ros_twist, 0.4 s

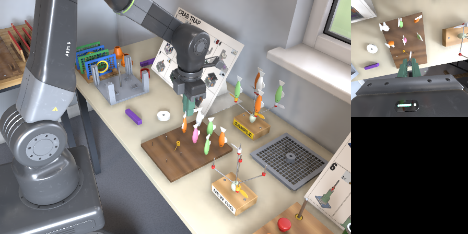R 480 69 950, 0 0 -100, 9 -100 -1, 11. Base. Camera 168 -626 1548, 28 72 -64, 93 -36 1

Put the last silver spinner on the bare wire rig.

twist: {linear: {x: 0.065, y: -0.132, z: 0.042}, angular: {x: 0.01, y: -0.02, z: -0.70}}
gripper: {position: 0.008}
cmd_vel: {linear: {x: 0.000, y: 0.000}, angular: {z: 0.000}}
